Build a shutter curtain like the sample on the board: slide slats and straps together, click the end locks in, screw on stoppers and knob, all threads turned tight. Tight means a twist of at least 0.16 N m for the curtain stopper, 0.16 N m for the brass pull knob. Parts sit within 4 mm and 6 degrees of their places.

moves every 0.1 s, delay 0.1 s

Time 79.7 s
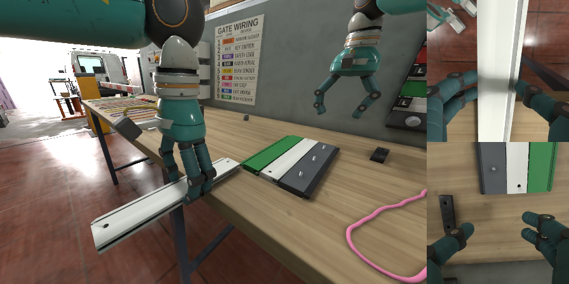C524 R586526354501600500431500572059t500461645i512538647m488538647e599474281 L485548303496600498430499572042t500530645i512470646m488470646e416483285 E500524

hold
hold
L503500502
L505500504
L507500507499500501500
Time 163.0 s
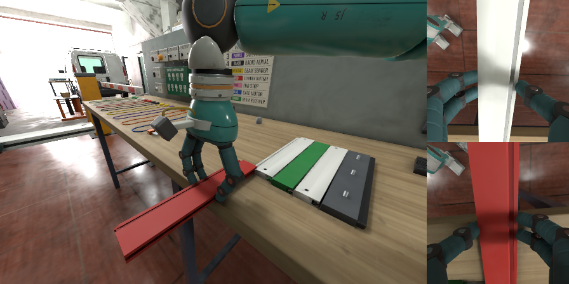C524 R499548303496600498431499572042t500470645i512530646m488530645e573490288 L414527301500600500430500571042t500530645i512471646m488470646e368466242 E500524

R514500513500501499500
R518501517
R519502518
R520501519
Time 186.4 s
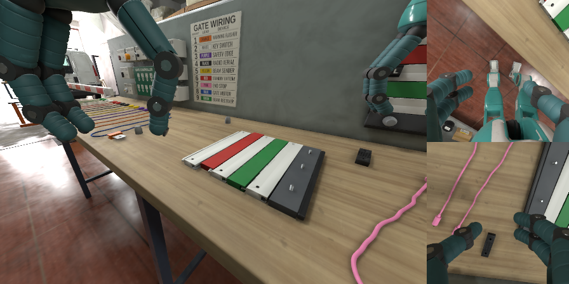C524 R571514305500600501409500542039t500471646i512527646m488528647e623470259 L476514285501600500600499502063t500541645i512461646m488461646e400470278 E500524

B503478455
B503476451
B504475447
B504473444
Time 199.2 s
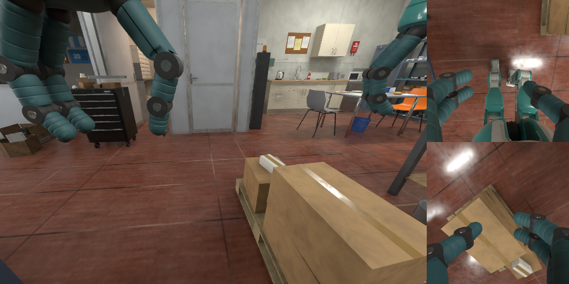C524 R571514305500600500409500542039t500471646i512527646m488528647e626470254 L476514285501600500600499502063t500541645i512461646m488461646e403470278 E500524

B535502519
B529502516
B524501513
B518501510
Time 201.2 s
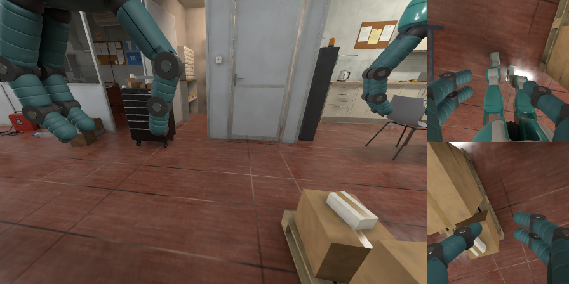C524 R571514305500600500409500542039t500471646i512527646m488528647e626470252 L476514285501600500600499502063t500541645i512461646m488461646e404470278 E500524

B569501534
B570501535
B571501536
B572501536
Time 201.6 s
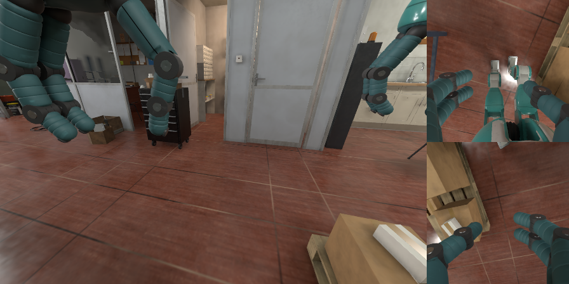C524 R571514305500600500409500542039t500471646i512527646m488528647e625470257 L476514285500600500600499502063t500541645i512461646m488461646e402470280 E500524

B571501535
B570501535
B569501535
B567501534
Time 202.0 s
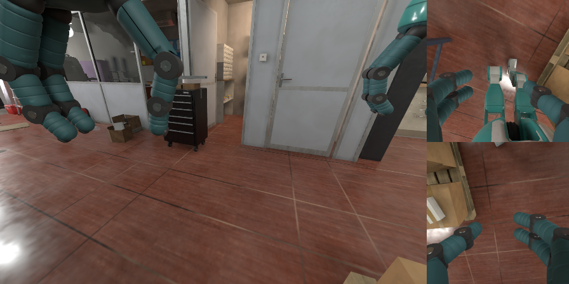C524 R571514305500600500409500542039t500471646i512527646m488528647e625470257 L476514285501600500600499502063t500541645i512461646m488461646e402470280 E500524

B564500532
B560500530
B557501528
B553501527
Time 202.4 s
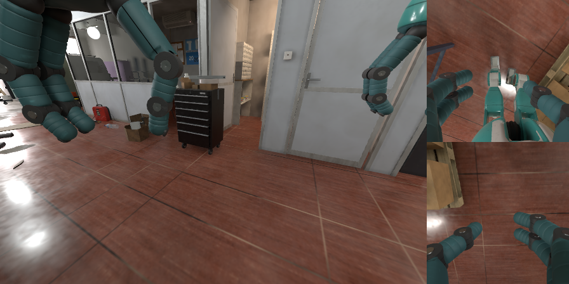C524 R571514305500600500409500542039t500471646i512527646m488528647e626470253 L476514285500600500600500502063t500541645i512461646m488461646e403470278 E500524

B548500524
B543500522
B538500519
B532500516
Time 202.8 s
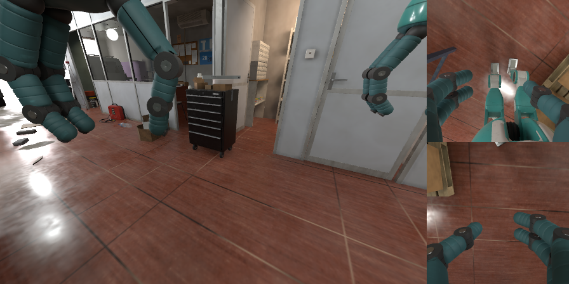C524 R571514305500600500409500542039t500471646i512527646m488528647e626470255 L476514285501600500600499502063t500541645i512461646m488461646e403470279 E500524

B526499513
B520499510
B514500507
B507500504
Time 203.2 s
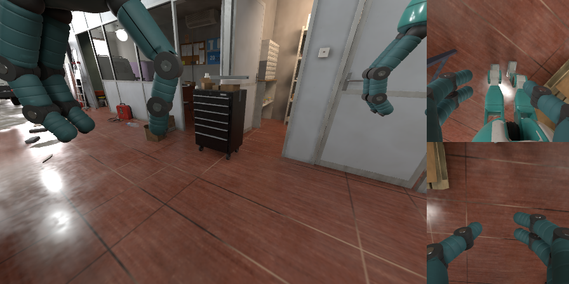C524 R571514305500600500409500542039t500471646i512527646m488528647e625470256 L476514285500600500600500502063t500541645i512461646m488461646e403470280 E500524

B503500502
B504498505
B508496511
B512495518
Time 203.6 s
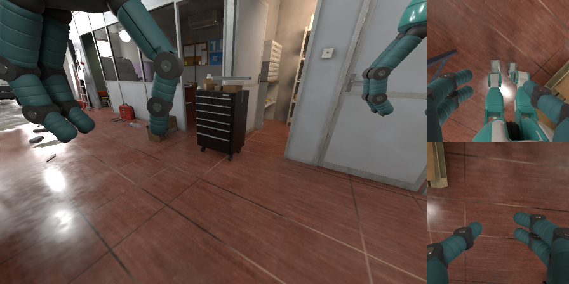C524 R571514305500600500409500542039t500471646i512527646m488528647e625470256 L476514285501600500600499502063t500541645i512461646m488461646e403470281 E500524

B517493524
B521491530
B525490536
B528489541
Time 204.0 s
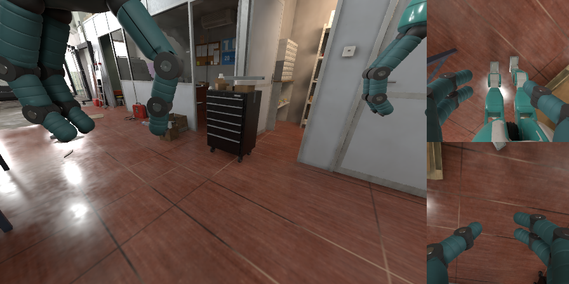C524 R571514305500600500409500542039t500471646i512527646m488528647e625470258 L476514285501600500600499502063t500541645i512461646m488461646e403470281 E500524

B532487546
B536485552
B539485556
B542484560
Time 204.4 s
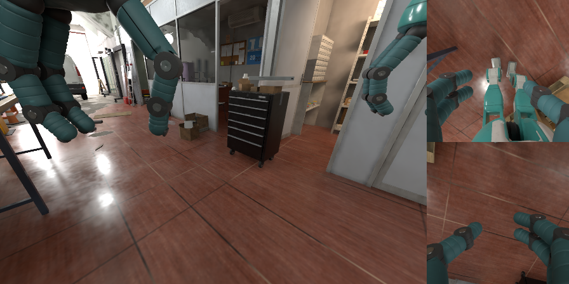C524 R571514305500600500409500542039t500471646i512527646m488528647e625470258 L476514285501600500600499502063t500541645i512461646m488461646e402470280 E500524

B545483565
B547482569
B550481572
B552480574
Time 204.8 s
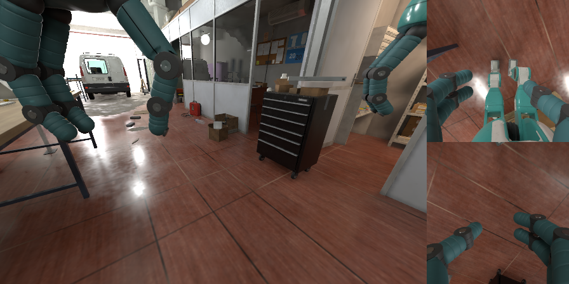C524 R571514305500600500409500542039t500471646i512527646m488528647e625470251 L476514285501600500600499502063t500541645i512461646m488461646e403470280 E500524

B554480577
B556480580
B557479582
B558479582
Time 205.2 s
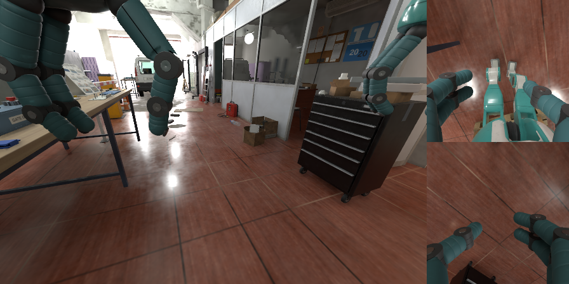C524 R571514305500600500409500542039t500471646i512527646m488528647e625470250 L476514285501600500600499502063t500541645i512461646m488461646e404470280 E500524

B558479583
B559479584
B558479584
B558479583
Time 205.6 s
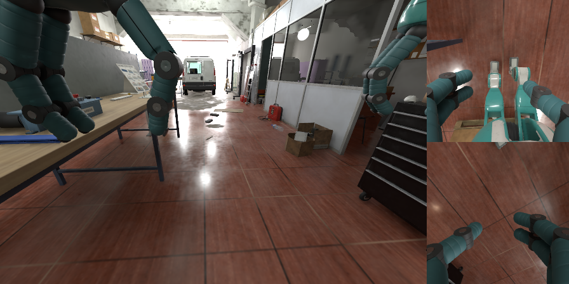C524 R571514305500600500409500542039t500471646i512527646m488528647e625470257 L476514285501600500600499502063t500541645i512461646m488461646e402470280 E500524

B557479582
B556479581
B555479579
B554480577
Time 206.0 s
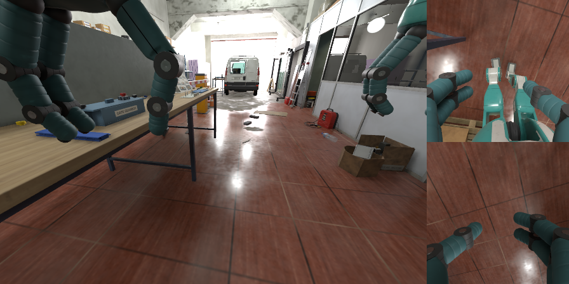C524 R571514305500600500409500542039t500471646i512527646m488528647e625470251 L476514285501600500600499502063t500541645i512461646m488461646e403470280 E500524

B552481574
B550481571
B547482568
B544483564
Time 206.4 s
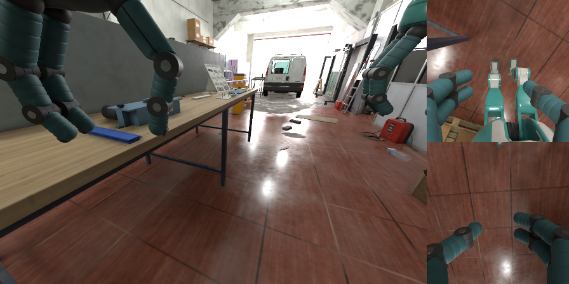C524 R571514305500600500409500542039t500471646i512527646m488528647e625470257 L476514285501600500600499502063t500541645i512461646m488461646e402470280 E500524

B541484559
B538485554
B534486550
B531488545
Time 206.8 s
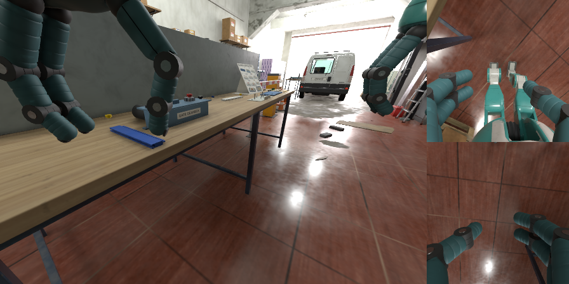C524 R571514305500600500409500542039t500471646i512527646m488528647e625470257 L476514285501600500600499502063t500541645i512461646m488461646e402470280 E500524

B527489540
B523490534
B519492528
B515494522
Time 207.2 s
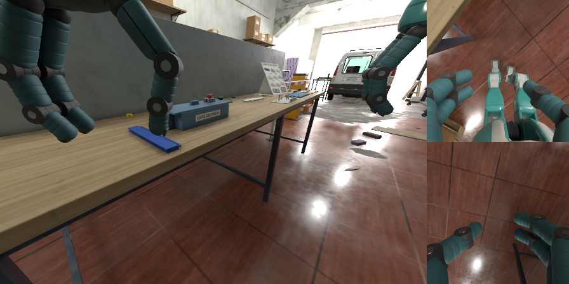C524 R571514305500600500409500542039t500471646i512527646m488528647e625470257 L476514285501600500600499502063t500541645i512461646m488461646e402470280 E500524

B511495516
B507496510
B503498505
hold
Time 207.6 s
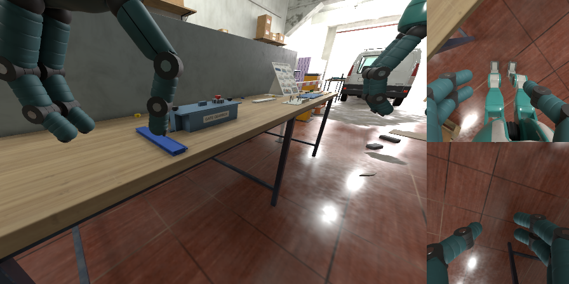C524 R571514305500600500409500542039t500471646i512527646m488528647e625470257 L476514285500600500600500502063t500541645i512461646m488461646e402470280 E500524

hold
hold
hold
hold
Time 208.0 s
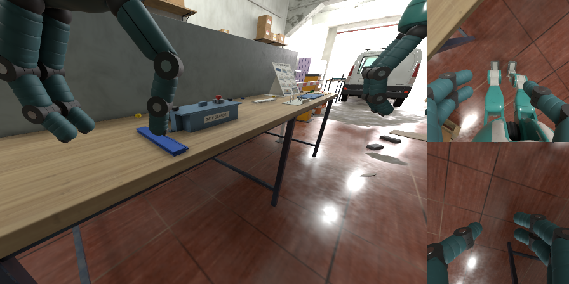C524 R571514305500600500409500542039t500471646i512527646m488528647e625470257 L476514285501600500600499502063t500541645i512461646m488461646e403470280 E500524

B501499502
B507498509
B515495520
B523492532
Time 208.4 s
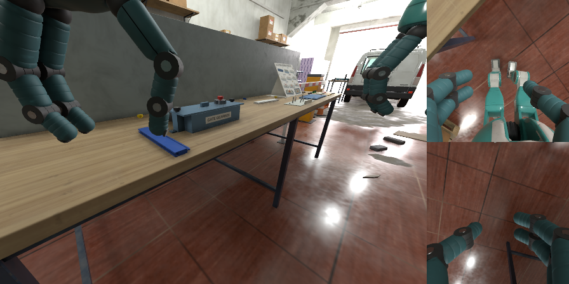C524 R571514305500600501409500542039t500471646i512527646m488528647e626470258 L476514285501600501600499502063t500541645i512461646m488461646e403471281 E500524

B531490543
B538489552
B544487559
B549486566
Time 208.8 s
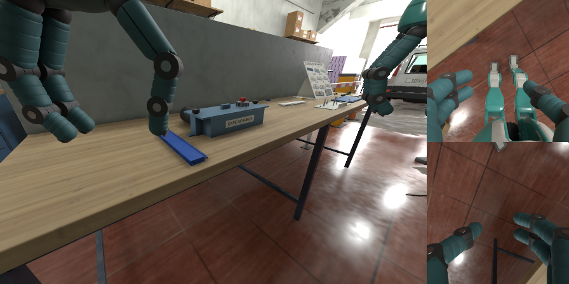C524 R571514305500600500409500542039t500471646i512527646m488528647e625470258 L476514285501600500600499502063t500541645i512461646m488461646e403470281 E500524

B553485572
B555484575
B556484577
B556485577
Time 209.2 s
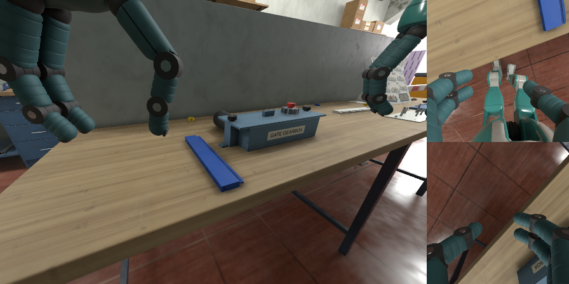C524 R571514305500600500409500542039t500471646i512527646m488528647e625470257 L476514285500600500600500502063t500541645i512461646m488461646e402470280 E500524

B555485575
B553485571
B549486567
B544487561
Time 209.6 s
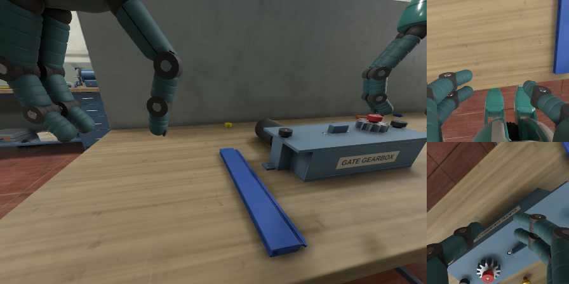C524 R571514305500600500409500542039t500471646i512527646m488528647e625470257 L476514285501600500600499502063t500541645i512461646m488461646e402470280 E500524

B538488553
B532490543
B524493533
B516495523
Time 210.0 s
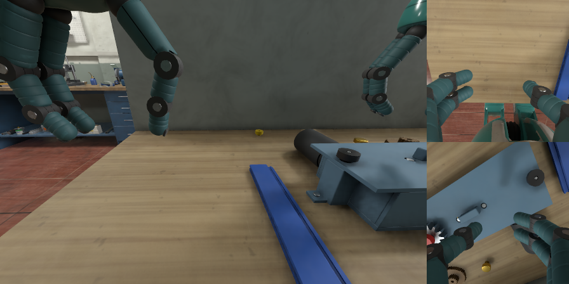C524 R571514305500600500409500542039t500471646i512527646m488528647e625470257 L476514285501600500600499502063t500541645i512461646m488461646e402470280 E500524

B508497511
hold
hold
hold
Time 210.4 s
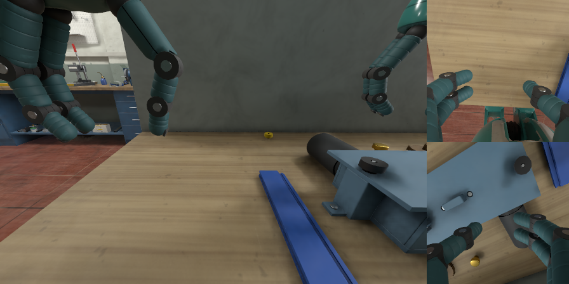C524 R571514305500600500409500542039t500471646i512527646m488528647e625470257 L476514285501600500600499502063t500541645i512461646m488461646e403470280 E500524

hold
hold
hold
hold
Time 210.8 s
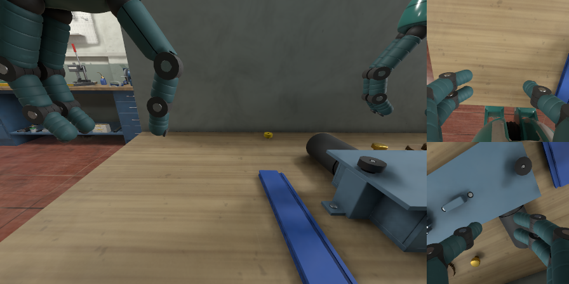C524 R571514305500600500409500542039t500471646i512527646m488528647e625470257 L476514285501600500600499502063t500541645i512461646m488461646e403470280 E500524

R507501507
R516503516
R524508524
R530511530
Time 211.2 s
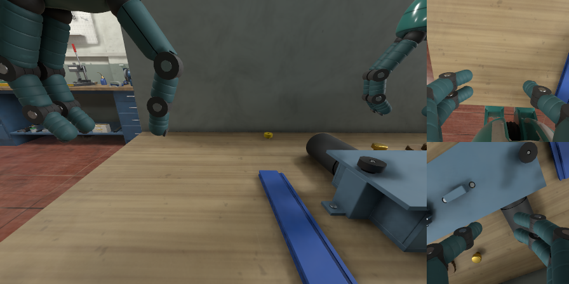C524 R578516312500600500409500542039t500471646i512527646m488528647e625471257 L476514285501600500600499502063t500541645i512461646m488461646e403470280 E500524

R533515533500500500500
R534517534
R534519534
R533518534
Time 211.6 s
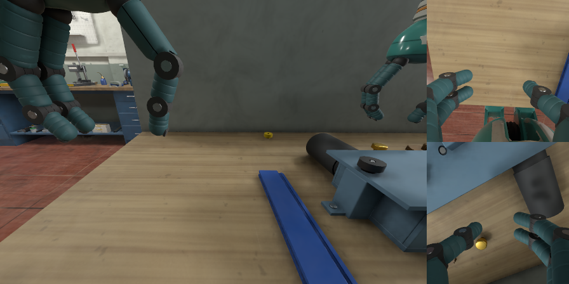C524 R593523327500600499409500542039t500471646i512527646m488528647e623474260 L476514285501600500600499502063t500541645i512461646m488461646e403470280 E500524

R531517532
R528515529
R521512522500500500500
R514507515
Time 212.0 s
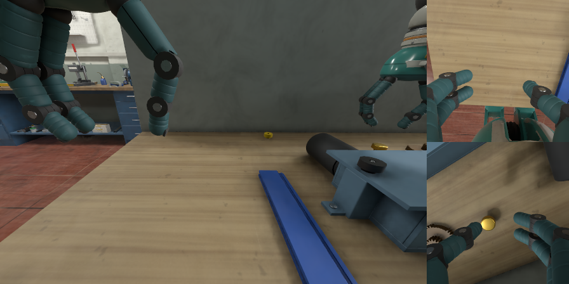C524 R605530339500600499409500542039t500471646i512527646m488528647e617477267 L476514285500600500600500502063t500541645i512461646m488461646e403470280 E500524

R506503508
hold
R500500500
hold
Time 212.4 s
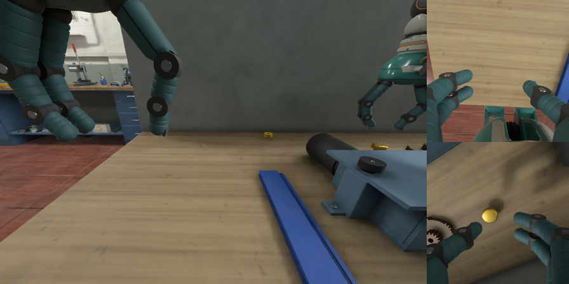C524 R607530341500600500409500542039t500471646i512527646m488528647e616477268 L476514285501600500600499502063t500541645i512461646m488461646e403470280 E500524

R501501500
R505509500501500500500
R509517500
R510520500
R508520500
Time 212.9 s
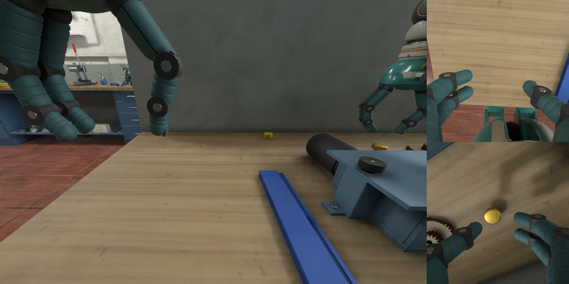C524 R609535341500600500409500542039t500471646i512527646m488528647e617480267 L476514285501600500600499502063t500541645i512461646m488461646e403470280 E500524

R505519500
R501516500
R500515500
R500513500
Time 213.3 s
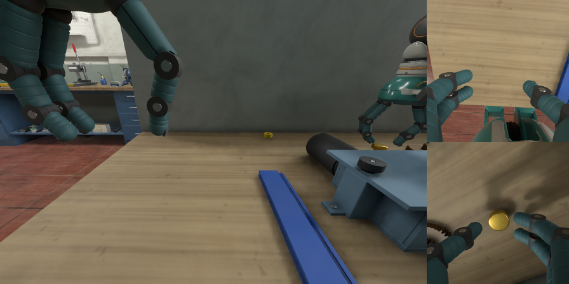C524 R611543341500600500409500542039t500471646i512527646m488528647e616483267 L476514285501600500600499502063t500541645i512461646m488461646e403470280 E500524

R500507500
hold
hold
Rt500504500i500496500m500496500
Rt500505500m500495500
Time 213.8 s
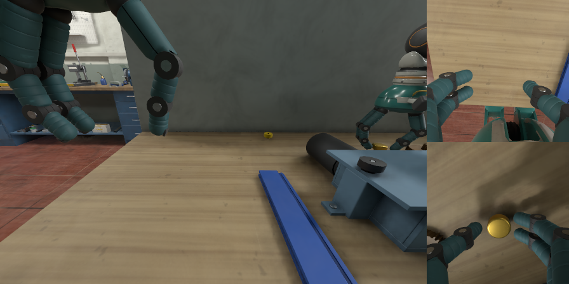C524 R611546341500600500409500542039t500471646i512527646m488528647e616484267 L476514285501600500600499502063t500541645i512461646m488461646e403470280 E500524

Rt500505500i500495500m500495500
Rt500505500i500496500m500495500
Rt500505500i500496500m500495500
Rt500505500i500496500m500495500
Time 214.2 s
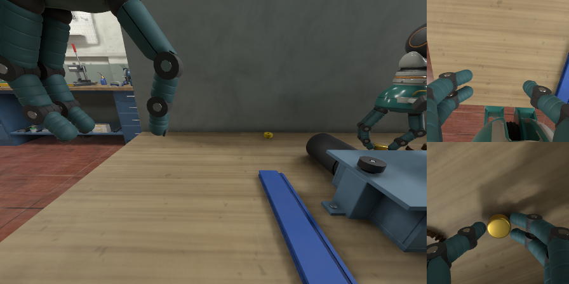C524 R611546341500600500409500542027t500478646i512522646m488522647e616484267 L476514285501600500600499502063t500541645i512461646m488461646e403470280 E500524

Rt500505500i500496500m500495500
Rt500500499i500499500m500495500
Rt500503499i500498499m500498499
Rt500507497i500495498m500496498
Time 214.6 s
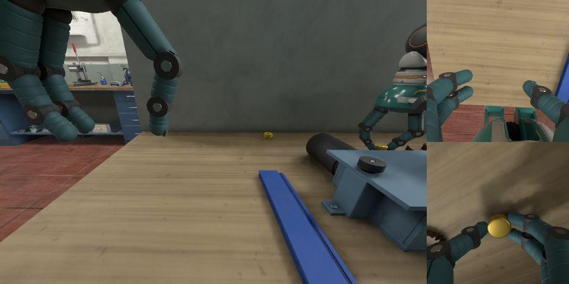C524 R611546341500600500409500542023t500479646i512520647m488518647e616484267 L476514285501600500600499502063t500541645i512461646m488461646e403470280 E500524

Rt500511496i500493498m500494497
Rt500509497i500495499m500495498
hold
hold
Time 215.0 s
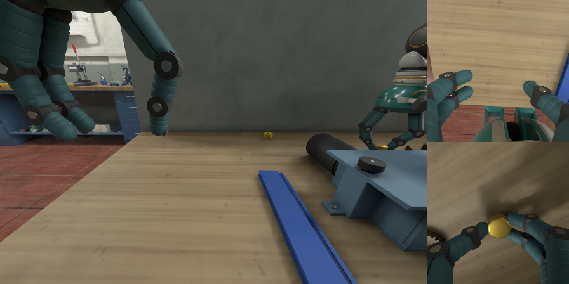C524 R611546341500600500409500542021t500481645i512520646m488518646e616484267 L476514285501600500600499502063t500541645i512461646m488461646e403470280 E500524

R500491500i500494498m500494498 L510504499
R500481500 L521508499
R500475499i500493498m500493498 L533512499
R498475497500499500500 L542516498500501500500
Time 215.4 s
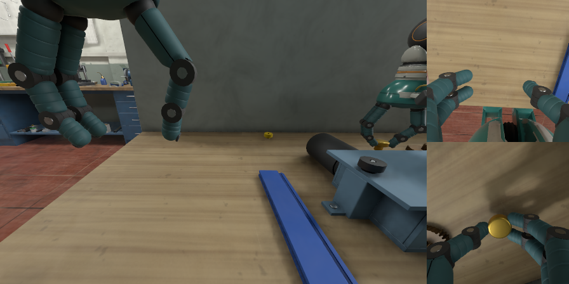C524 R611539341500600501409500542021t500481645i512520646m488518646e617481267 L484518285500600500600500502063t500541645i512461646m488461646e411472284 E500524

R491477491500492500500t500509497i500492498m500492498 L547518497
R483479483500484500500t500510497 L548518498
R475480475500478500500 L548518497
R470479470500474500500 L548518497500501500500
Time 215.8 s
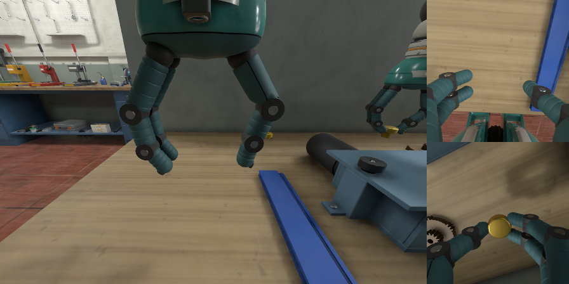C524 R604529334500600501402500522020t500481645i512519646m488518647e622477262 L505526284500600500600500501063t500541645i512461646m488461646e432477289 E500524

R469479468500472500500i500492497m500492497 L546517498
R469479468500472500500 L542515498
R468479469500472500500 L531511498
R468479469499472500500 L520507499
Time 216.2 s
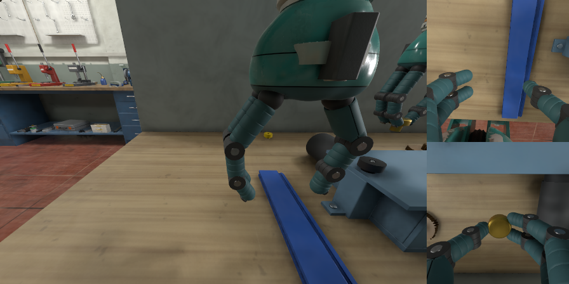C524 R590520320501600502402501479020t500481645i512519646m488518646e626472256 L523532283499600500600501500063t500541645i512461646m488461646e449479289 E500524

R469480470499473500500 L509504500
R473482473499476501500
R479486480499482501500
R487492488500489500500 L500500500
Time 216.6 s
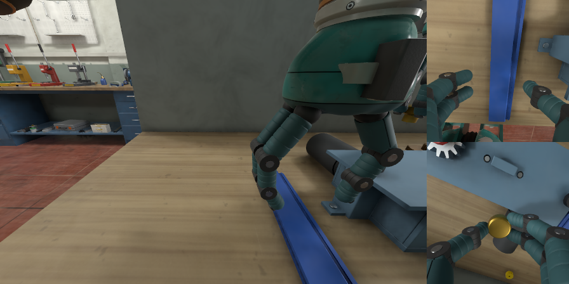C524 R579513309500600501414501449020t500481645i512519646m488518646e627469254 L525533283500600500600500500063t500541645i512461646m488461646e452480289 E500524

R494496494500494500500
R498498498
hold
hold
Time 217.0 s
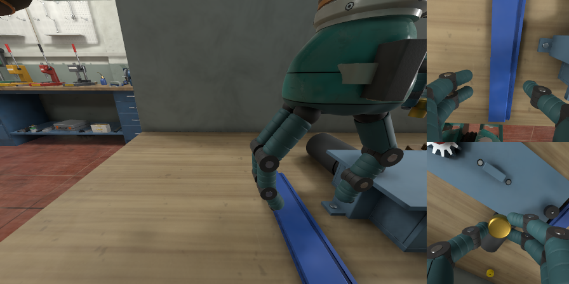C524 R577512306500600501418501442020t500481645i512519646m488518646e627468254 L525533283500600500600500500063t500541645i512461646m488461646e452480289 E500524

L502509500
L505518501
L506522501500501500500
L505523502
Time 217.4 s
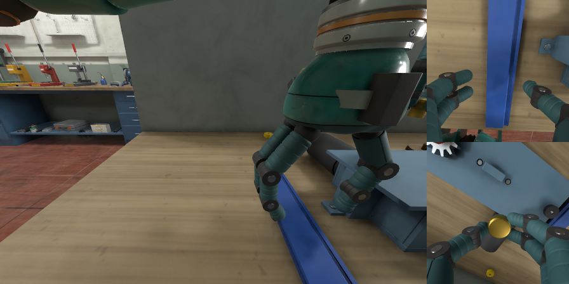C524 R577512306500600501418501442020t500481645i512519646m488518646e627468254 L527540284500600500600500499063t500541645i512461646m488461646e453483288 E500524

L504520501
L501516500
L500513501
L500512501
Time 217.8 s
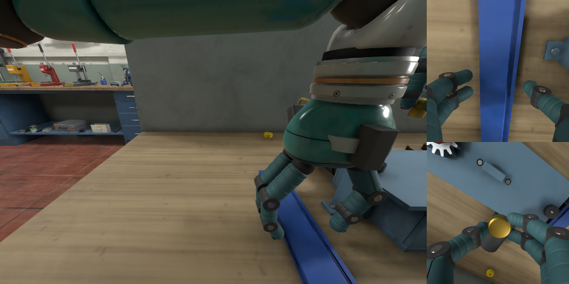C524 R577512306500600501418501442020t500481645i512519646m488518646e627468254 L528547284500600500600500499063t500541645i512461646m488461646e454487288 E500524

L500507500
hold
Li500499501
hold
Lt500496500i500504501m500504501
Lt500495500i500505500m500505500
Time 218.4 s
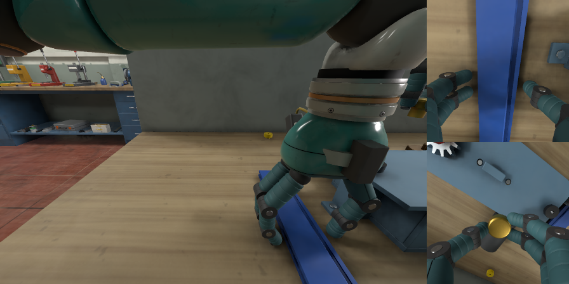C524 R577512306500600501418501442020t500481645i512519646m488518646e627468254 L528549284500600500600500499062t500540645i512461647m488461646e454488287 E500524

Lt500495500m500505500
Lt500495500i500505500m500505500
Lt500495500i500505500m500505500
Lt500495500i500505500m500505500
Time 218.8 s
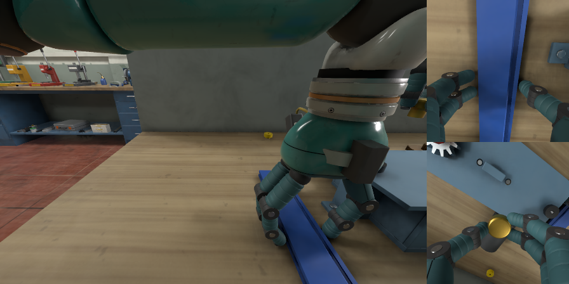C524 R577512306500600501418501442020t500481645i512519646m488518646e627468254 L528549284500600500600500499050t500533646i512465647m488468646e454488287 E500524

Lt500495500i500505500m500505500
Lt500499500i500505500m500501500
Li500505500m500499500
Lt500501500i500505500
Lt500498500i500501500m500501500
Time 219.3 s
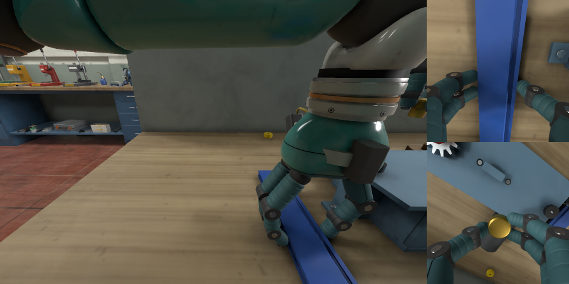C524 R577512306500600501418501442020t500481645i512519646m488518646e627468254 L528549284500600500600500499047t500533646i512469647m488468647e454488287 E500524

Lt500488497i500507498m500509498
Lt500477493i500515496m500517496
Lt500472490i500521494m500522494
hold
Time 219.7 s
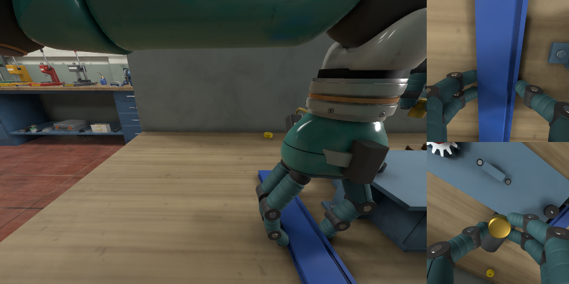C524 R577512306500600501418501442020t500481645i512519646m488518646e627468254 L528549284500600500600500499043t500529645i512469646m488470646e454488287 E500524

Li500522494m500522494
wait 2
L500491500
L500481500
L499474500
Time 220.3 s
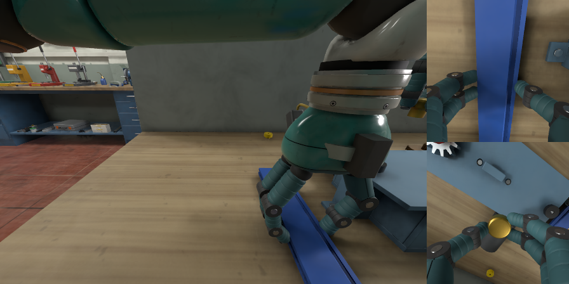C524 R577512306500600501418501442020t500481645i512519646m488518646e627468254 L528544284500600500600500499042t500529645i512470646m488470646e454486288 E500524

R500500500 L496474500500498500500
L486478503500489500500
R498500500 L474484506500478500500
R489500500 L462488508500467501500
